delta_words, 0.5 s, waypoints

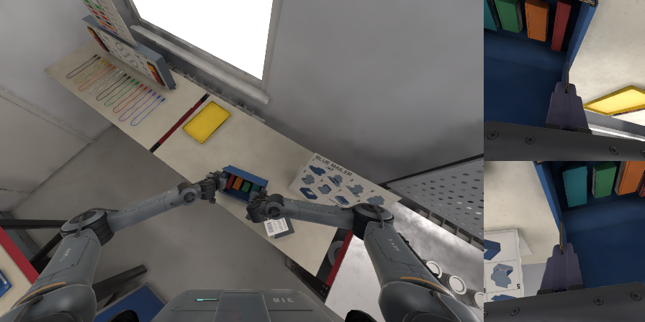R 107 829 153, 23 82 52, -91 -1 41, 2. L -101 829 241, 22 82 53, -94 2 35, 2. Base. Head 0 69. Camera 1004, 0 93 36, 100 0 0

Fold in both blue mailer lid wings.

R left 9 down 44 near 24 tipaway 18 ccw 1 tipright 7 close 2 L left 10 down 44 near 26 tipaway 18 tipright 7 close 2 B500500500
